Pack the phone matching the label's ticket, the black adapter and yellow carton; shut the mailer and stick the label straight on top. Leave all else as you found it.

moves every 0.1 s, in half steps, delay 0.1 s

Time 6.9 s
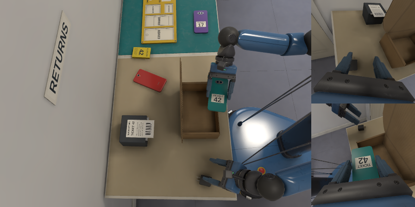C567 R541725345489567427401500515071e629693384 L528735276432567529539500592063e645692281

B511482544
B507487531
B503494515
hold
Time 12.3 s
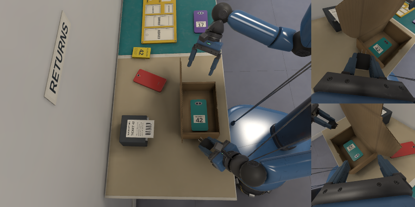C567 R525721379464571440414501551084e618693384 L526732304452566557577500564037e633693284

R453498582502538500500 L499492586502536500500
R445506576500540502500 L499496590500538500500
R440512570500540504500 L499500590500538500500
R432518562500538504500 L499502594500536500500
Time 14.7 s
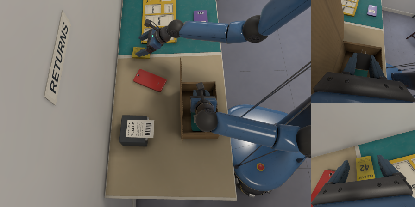C567 R456746427422562510512500599084e575687398 L526736356501567574600500498037e601688292

R470538502498500500497 L498566500
R476534502 L500554500
R482526502 L500538500500500500514
R490512502 L502520498
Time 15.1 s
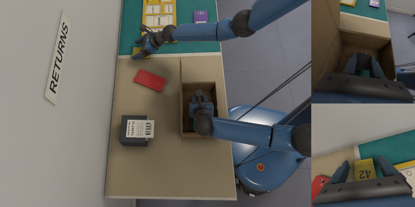C567 R450754427422562509512501599084e564681401 L525750356502567574600500498038e598686293

R498502500500500500497
hold
R502498500500500500497
hold
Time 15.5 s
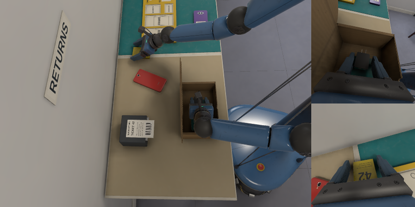C567 R449756427422562509512501599076e561679402 L526752356502567575600500498051e597686293

R500500500500500500497
hold
R500500500500500500497
hold
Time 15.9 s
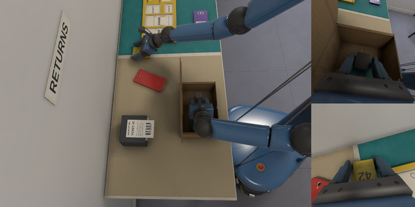C567 R448756427422562509512501599073e561679402 L526752356502567574600500498051e597686293

R500498500500500500497
hold
R500498500500500500497
hold
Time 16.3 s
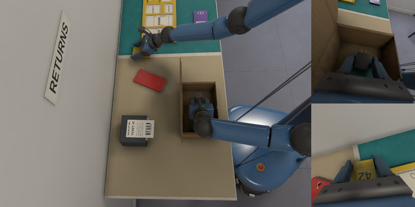C567 R448756427422562509512501599067e561679402 L526752356502567574600500498051e597686293

R502500500500500500497
hold
R500500500500500500497
hold
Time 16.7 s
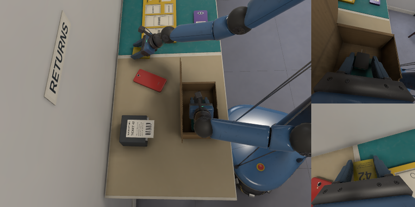C567 R449756427422562509512501599061e561679402 L526752356502567574600500498051e597686293

R500500500500500500497
hold
R500500500500500500497
R502482498500498502497 L500482500
R506452496500498502497 L500452498
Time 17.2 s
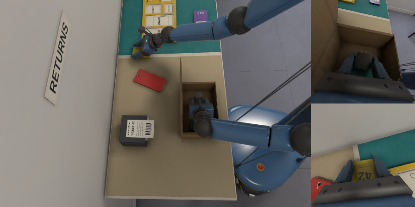C567 R448755427422562509512501599059e561679402 L526752356502567574600500498051e597686293

R520430492500494500500 L500432486500498500497
R542424480500488500497 L502424466
R558426470500484500500 L500432444502496500500
R568428464500480500500 L501454418504494500497
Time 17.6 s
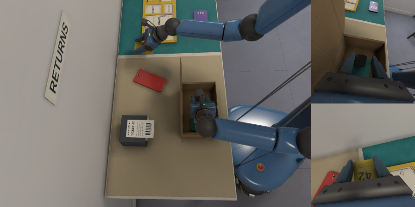C567 R455741424421561504505501600059e573686399 L525737351500567574600500499048e602688291

R572430460500478502500 L499474402504494500500
R574432459500476502500 L497484398504494500497
R574434461500476500500 L493486398504492500500
R576434461500476500500 L489482398502492500497
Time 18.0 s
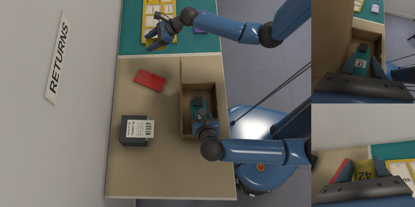C567 R473724415422561490487500599059e594692393 L525731327495564576600500506042e607690283

R576434459498476502500 L485480398502494500500
R576434457498474502500 L479476398504494500497
R574436455500472500500 L475474400504494500500
R574440447500472500500 L473474402504494500497
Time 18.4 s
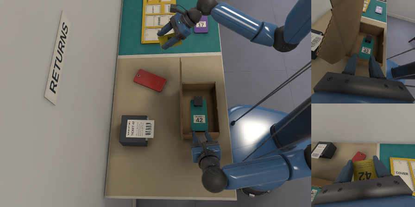C567 R488711407424561477472500596059e603693390 L521726307492562578599500510036e605689279

R572446436500472500500 L469472404504494500500
R571456426500468500500 L469470404502494500497
R569466416498466500500 L469470404502494500500
R563474408498466500500 L467470406504494500497
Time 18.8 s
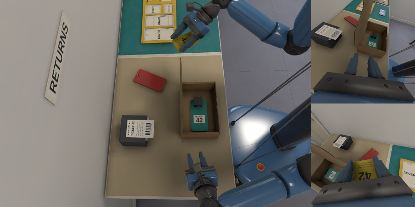C567 R504700393431561462451500587059e612693386 L514720286488560579599500515030e597685270

R557484402498464500500 L465468408504494500500
R549496398498464500500 L463466408502494500497
R543506394500466500500 L463466410502494500500
R537512392500466502500 L465468412502494500497
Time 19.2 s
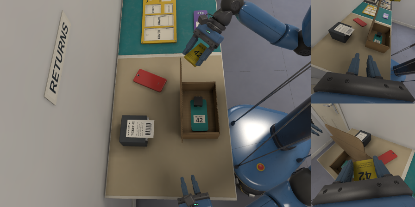C567 R516697372443561446431500573059e620692385 L506713265485558580598500519024e586677259

R531520392498466500500 L469472422502494502500
R527528392498466500500 L474476440502496502500
R523532394498468500500 L484484462
R519536394498470500500 L492492484
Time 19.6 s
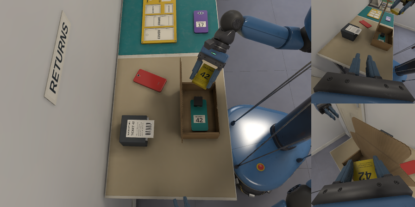C567 R523702348457561433416500554059e624692388 L500707250481556581597500522021e578666247

R515538396500470500500 L498498496
R511540396500470500500
R509544398498472500500
R509546398498474500500
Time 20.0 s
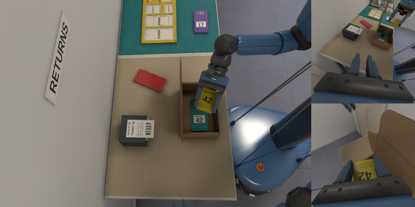C567 R526711326473561426406500534059e618693391 L500707249481556581597500522021e576664246

R507546398500474500500
R507546400500474500500
R507540410498476500500
R504530430498482500500
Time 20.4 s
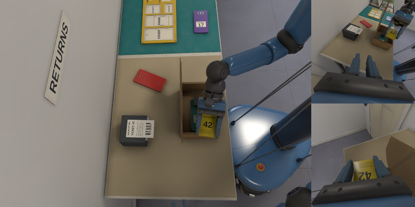C567 R527721305487562422401500516059e606693388 L499707249481556581597500522021e576664246

R502520454500488500500
R500510478
hold
hold
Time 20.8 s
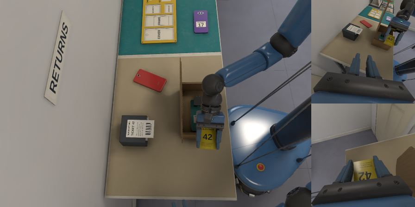C567 R528724296493561421400500509059e600693384 L499707248481556581597500522021e576664246

hold
B495501492
B485502476
B473504458
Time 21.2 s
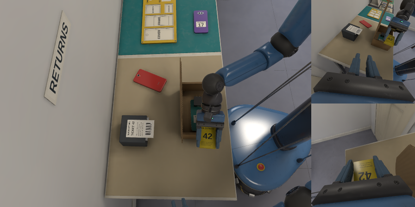C567 R528725298492561422401501511059e601693384 L499707251483556581598500521021e576664246

B465506447
B462507442
B464506445
B471505455
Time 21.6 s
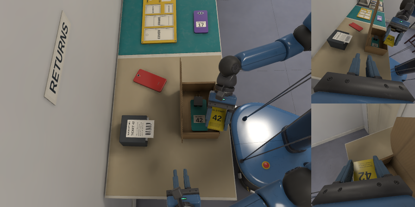C567 R541724320477561424404500529059e628693391 L504706279498556583600500502021e577664260

B483503472
hold
hold
hold
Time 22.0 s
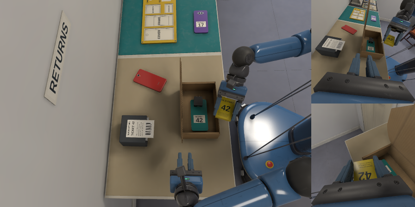C567 R544724325474561425406500533059e636693392 L505707285502556583600500498021e578664264

hold
hold
hold
hold
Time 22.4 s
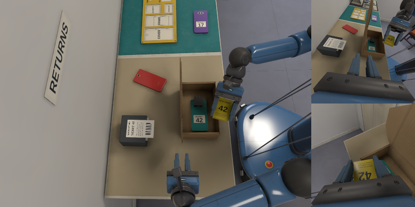C567 R543724325474561425406500533059e634693392 L504707286502556583600500498021e577664264

hold
hold
hold
R485506499500492500500 L501512520
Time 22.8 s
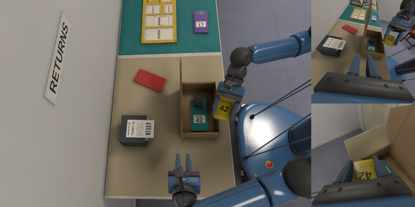C567 R543724325474561425406500533059e635693392 L504707285502556583600500498021e578664264

R471514501500484500500 L505522538
R457520500500478500500 L504524540500498500500
R447524501500474500500 L499518531
R445524501500472500500 L498512517
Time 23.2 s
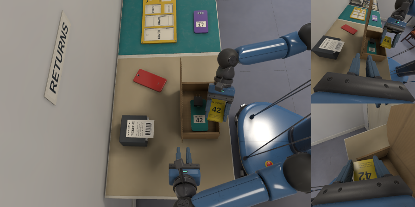C567 R536728325484561423402500520059e625692390 L505711292501556583600500499021e579666267

R449522502502474500500
R463518501502480501500 L502500500
R478510501500488502500
R492504500500494500500
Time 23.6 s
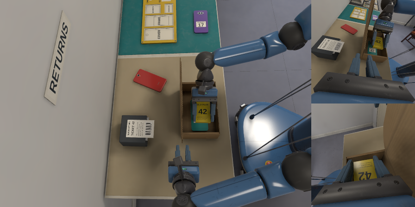C567 R526733325498562421400500503059e606685387 L504713294501556583600500499021e579667268

R498500500
hold
hold
R500528500
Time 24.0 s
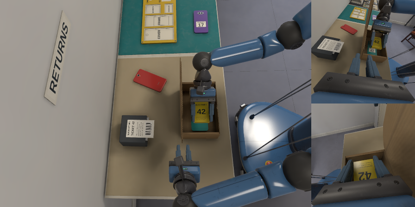C567 R525733325499561421400500501059e603684386 L505712294501556583600500499021e580667268

R502556500
R502566500
R500564500
R500554502
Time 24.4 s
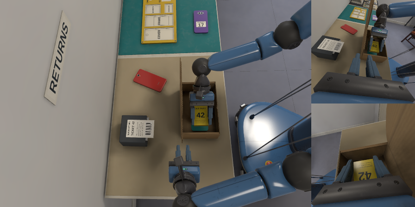C567 R525747325499561421400500501059e599681386 L505712294501556583600500499021e580667268

R502540501502502501515
R500520500
R502504500500500500500
R500498500
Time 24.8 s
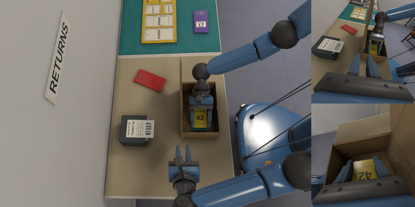C567 R525752325498562421400500502059e597680385 L505712294501556583600500499021e580667268

hold
hold
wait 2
R500466502
R500432508500500500497
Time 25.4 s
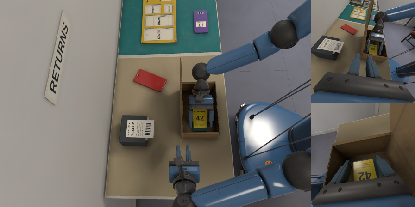C567 R525752325499562421400500502074e597680385 L505712294501556583600500499021e580667268

R503418528502500500500
R502418551502500500500
R500434576504498499500
R499454595506498499497
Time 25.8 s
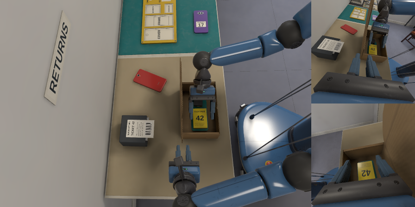C567 R525736331498563422400500502072e604685388 L505712294501556583600500499021e580667268

R499466605504498499497
R500472607504500501497
R500474607506500500497
R500474607506498499497
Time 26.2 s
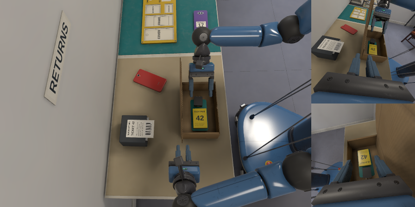C567 R525727356498566425400499502065e606686397 L505712294501556583600500499021e580667268

R496472608506498499497
R490470608504500499497
R480468604500500500497
R469468598496498501497
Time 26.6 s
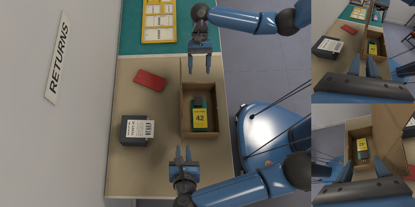C567 R524721376499568427400500501060e603684403 L505712294501556583600500499021e580667268

R447468577489500499497
R430468550483500498497
R433476521482500500497
R448486496486502501497
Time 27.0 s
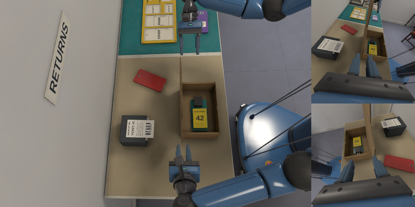C567 R514714393500562422400500501054e589673413 L505712294501556583600500499021e580667268

R473494490492502500497
R493498496498500500497
R502500500500500502497
R500498500500502500497
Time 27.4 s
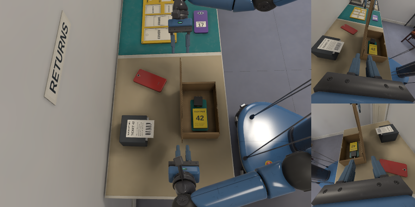C567 R506713392499556417400500501048e581666416 L504713294501556583600500499021e580667268

R500500500500502500497
R500500500500500500497
R500500500500500500497
R500500500500500500497
